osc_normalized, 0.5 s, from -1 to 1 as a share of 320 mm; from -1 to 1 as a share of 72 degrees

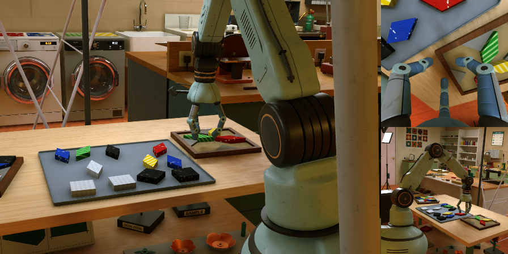R 177 -464 927, 0 0 -100, -49 -87 0, 52, tips 0 -34 147, 29 17 147, -29 17 147. Base. Camera 82 788 1314, 10 -95 -29, -99 -11 4

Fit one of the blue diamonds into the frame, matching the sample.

[0.180, 0.291, -0.084, -0.007, 0.003, -0.357, 0.27, 0.000, 0.000, 0.000, 0.000, 0.000, 0.000, 0.000, 0.000, 0.000, 0.000, 0.000, 0.000]
